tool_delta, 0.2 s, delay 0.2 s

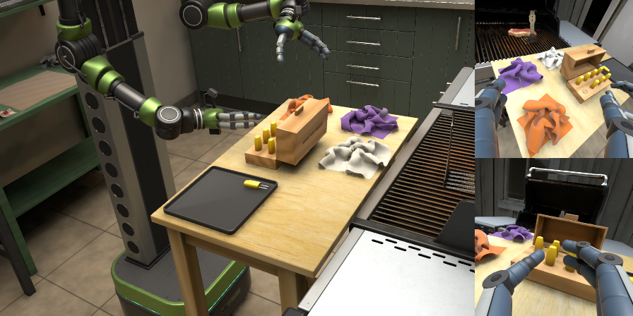R -24 605 1230, 94 -6 -34, -34 -27 -90, 24, tips 0 -22 146, 12 20 147, -12 20 146. L 136 510 1413, 26 50 -83, -93 -12 -36, 126, tips 0 75 145, 12 -74 147, -12 -74 147. Base. Camera 687, -6 51 86, 99 11 0

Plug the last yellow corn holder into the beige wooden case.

R500523496528508469499t500500500i500500500m500500500 L500500500500500500500 B500500500
